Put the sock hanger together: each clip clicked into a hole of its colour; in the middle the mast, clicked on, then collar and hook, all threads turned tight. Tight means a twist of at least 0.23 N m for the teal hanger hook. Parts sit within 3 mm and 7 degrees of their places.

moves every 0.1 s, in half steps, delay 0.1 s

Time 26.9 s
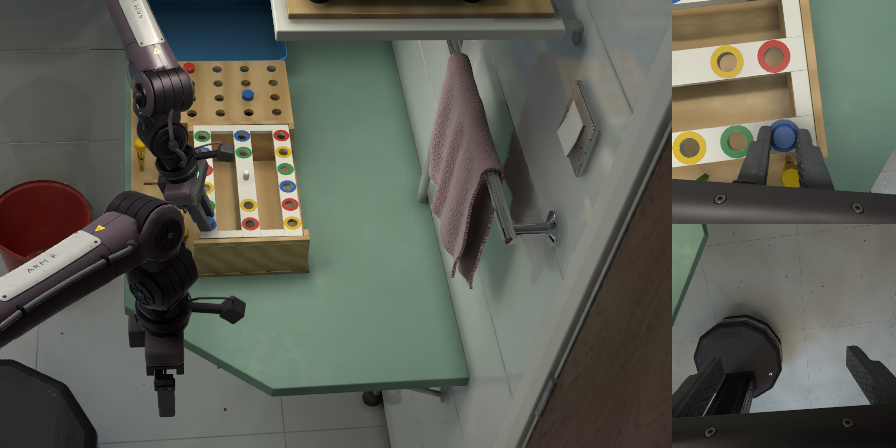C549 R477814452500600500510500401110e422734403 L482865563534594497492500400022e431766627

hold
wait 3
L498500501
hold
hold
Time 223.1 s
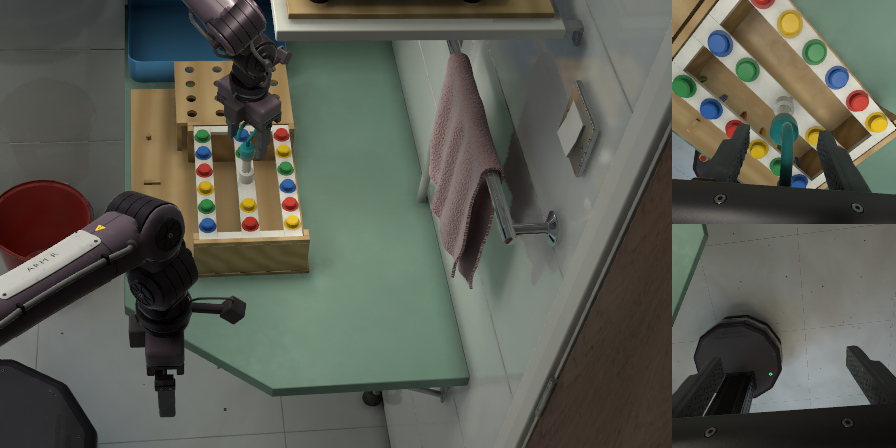C549 R477814452501600500510500401110e422733403 L497845593500600500573500432067e435735614

hold
L498498501500484500500
L498498501500452500500e501524513
L496498502500422500500e499546527
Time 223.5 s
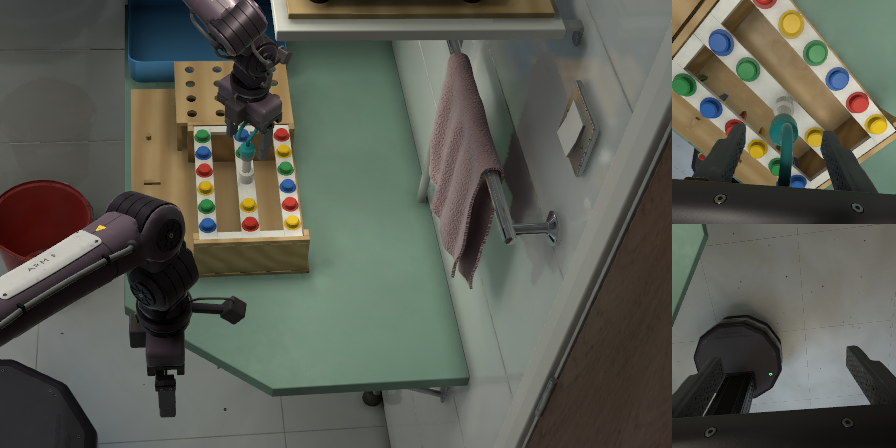C549 R477814452500600500510500401110e422733403 L497845593500600500577500436068e435735614

L496498502500402500500e498554529
L497498504500392500500
L497500504500388500500
L498500501500388500500
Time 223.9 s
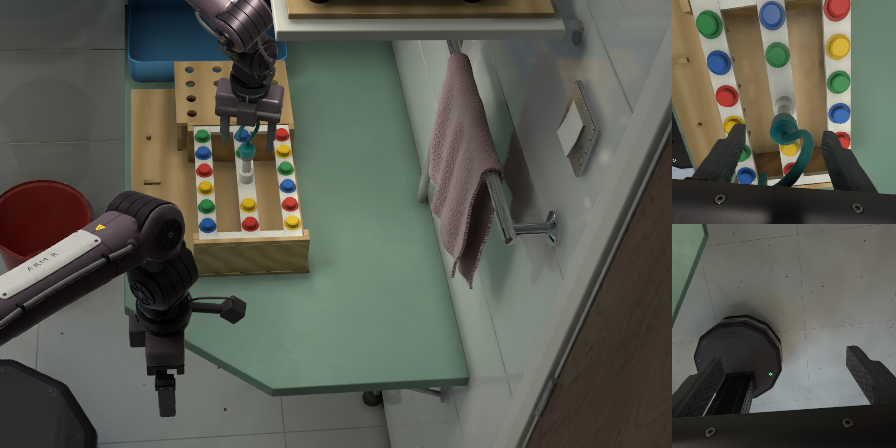C549 R477814452500600500510500401110e422733403 L497845593500600500600500501068e434745620

L497498499500388500500
L497498499500386500500
L498500501500386500500
L498500501500388500500e504516498
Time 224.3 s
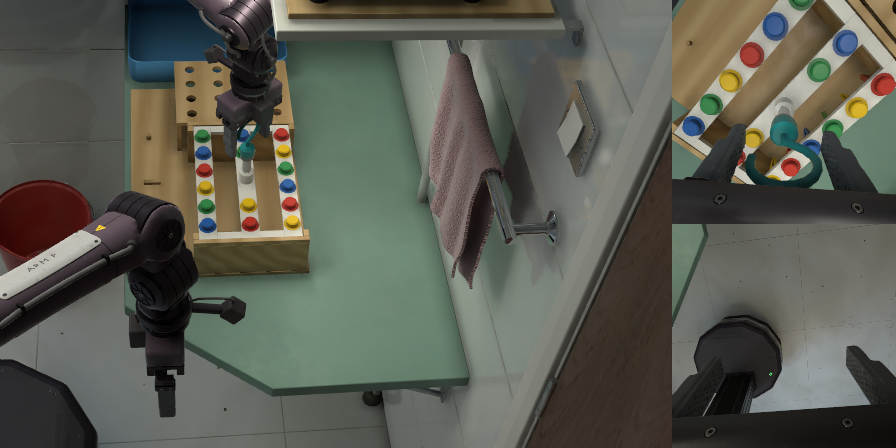C549 R477814452500600500510500401110e422733403 L497845593500600500563500578068e433750623

L497498499500388500500e503502496
L497498499502388499500
L496498500500388500500e506498493
L496500502500386500500
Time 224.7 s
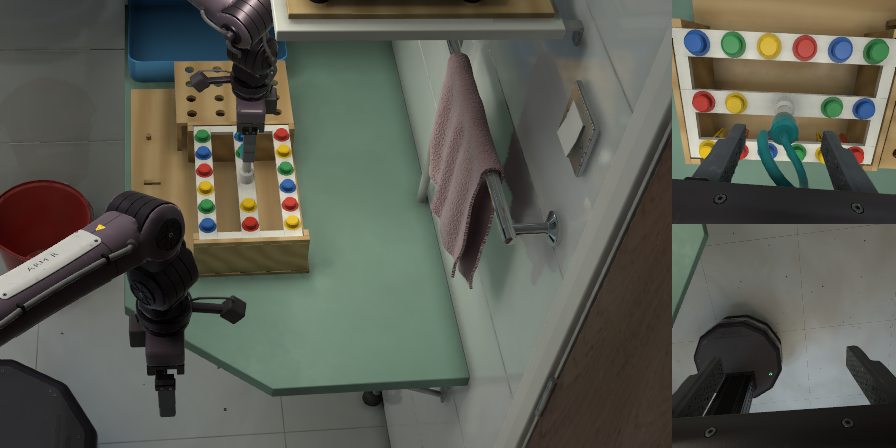C549 R477814452500600500510500401110e422734403 L497845593500600500481500598068e433753623

L498498501500386500500e505504496
L496500502500388500500e503498496
L500498500500388500500e503500496
L497498499500386500500e506500493
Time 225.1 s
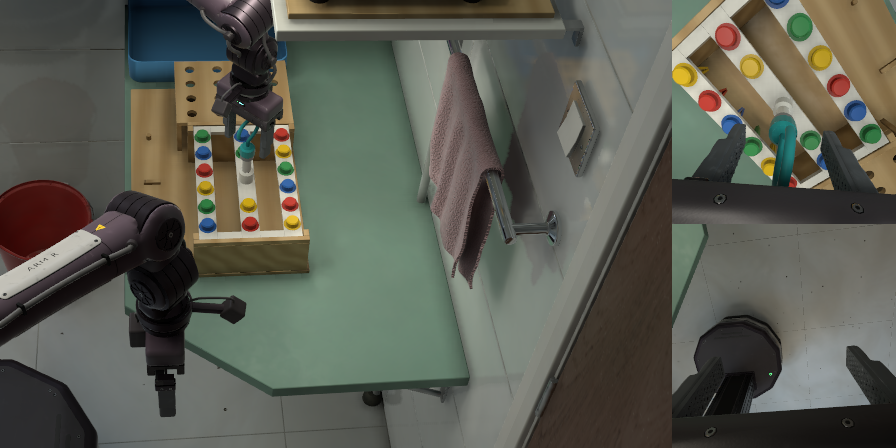C549 R477814452500600500510500401110e422733403 L497845593500600500413500549068e433752624

L497498499500386500500
L498498501500388500500e506498493
L496500502500388500500
L498498501500388500500e506498493
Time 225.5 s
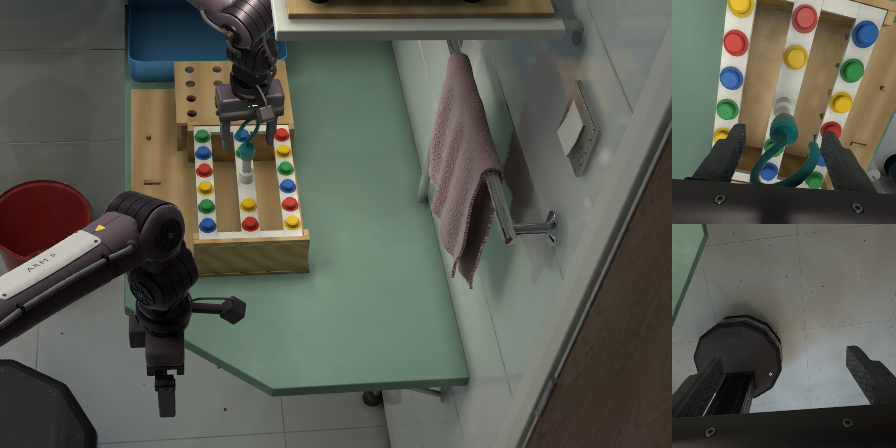C549 R477814452500600500510500401110e422733403 L497845593500600500407500464068e433752623

L496500502500386500500
L497496499500386500500e503500496
L496500502500386500500e503500496
L498498501500388500500e506498493
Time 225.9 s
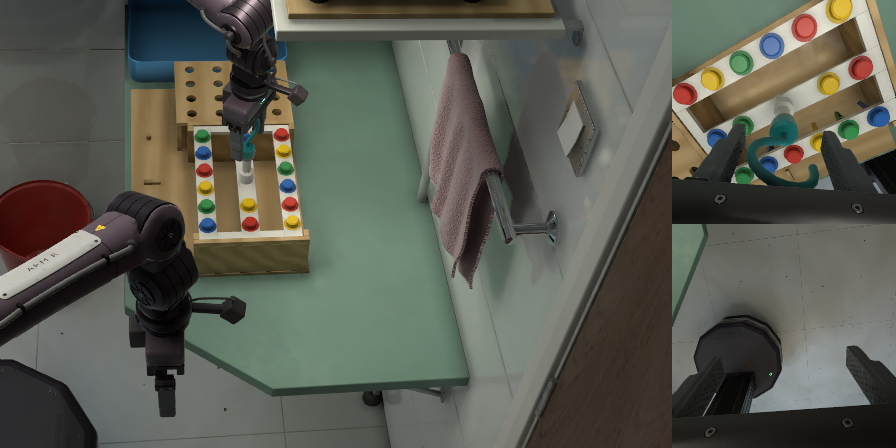C549 R477814452500600500510500401110e422733403 L497845593500600500467500405068e433753624

L498500501500388500500e503500496
L497498499499394498500
L496500500500408500500
L498500501500432500500
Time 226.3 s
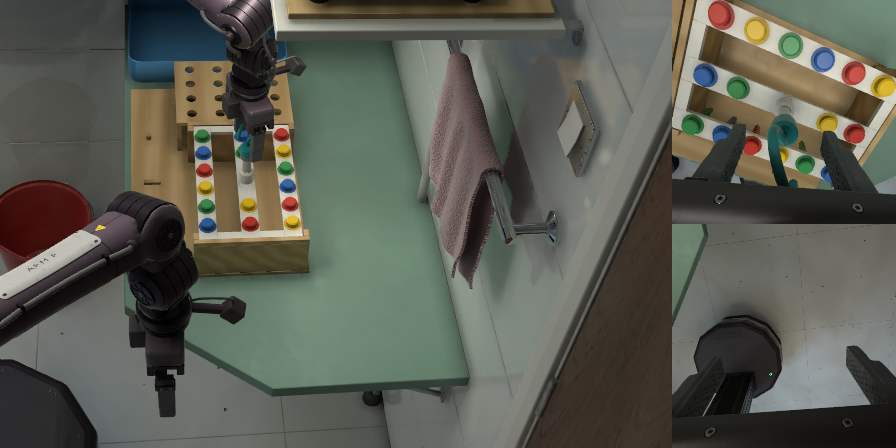C549 R477814452500600500510500401110e422733403 L497845593500600500550500413068e433753624

L498498501500468500500
hold
hold
hold
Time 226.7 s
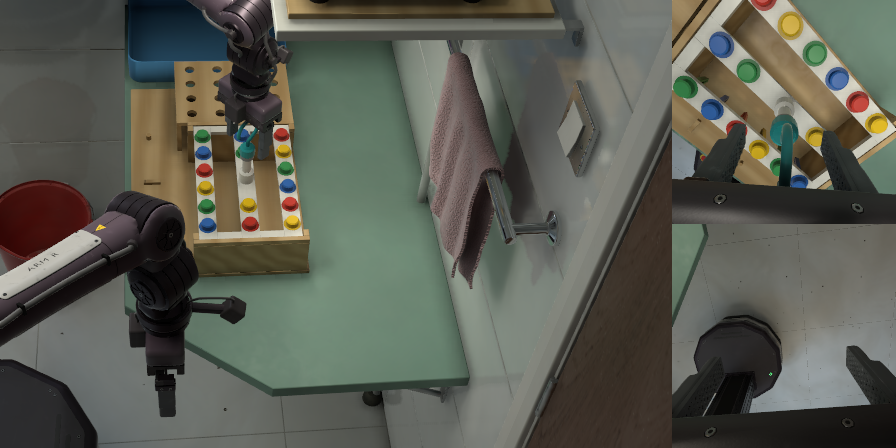C549 R477814452500600500510500401110e422733403 L497845593500600500573500432068e433755624

hold
hold
L496500502
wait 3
L498498501500498500460
L498498501500498500460
L497500499500500500460
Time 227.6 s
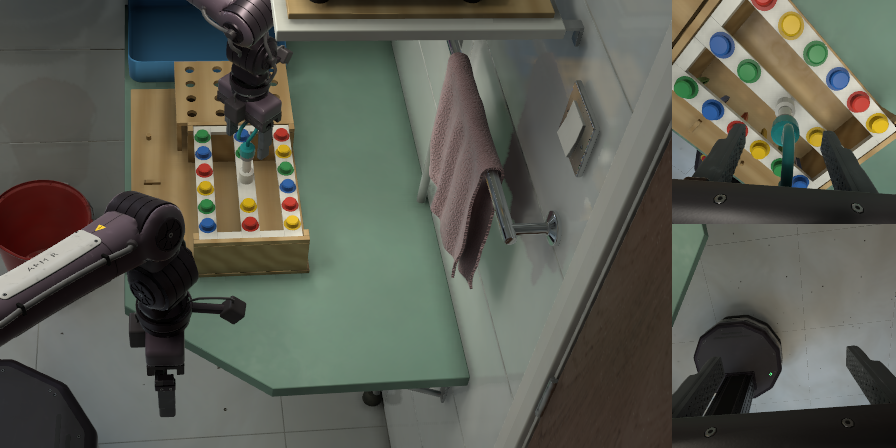C549 R477814452500600500510500401110e422733403 L497845593500600500574500432068e433755624

hold
L496498502499500498460
L496498502499500498460
L498498501500500500464
